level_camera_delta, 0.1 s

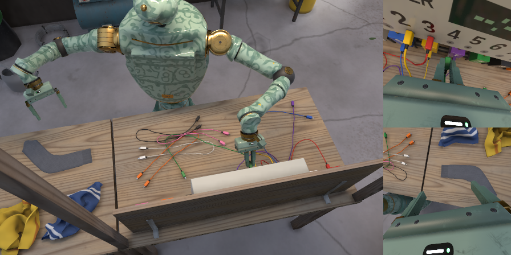R -635 1056 684, 27 86 -44, -85 0 -53, 110. L 233 1107 452, 11 82 -57, -98 -2 -21, 13. Base. Camera 1320, -1 87 49, 100 1 0

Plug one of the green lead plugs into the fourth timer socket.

R500500500 L504497484500500499487
